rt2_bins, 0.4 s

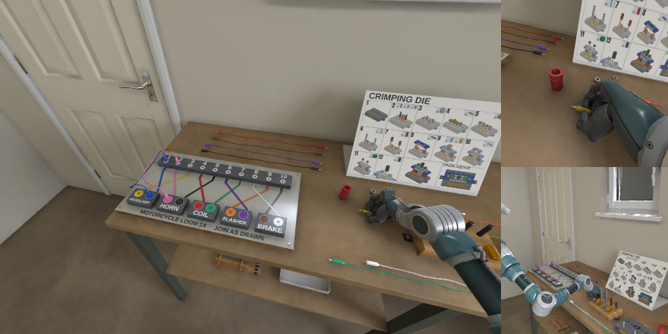R 606 -245 845, 10 40 -91, 98 -21 1, 0, tips 19 36 105, 21 55 107, 6 44 70, -10 40 62, -21 39 56. Base. Camera 132 16 1433, 70 18 -69, 24 -97 0

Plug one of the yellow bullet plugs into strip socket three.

0 128 128 145 128 128 128 255 128 124 130 127 132 130 128 128 126 128 128 126 128 128 126 128 128 128
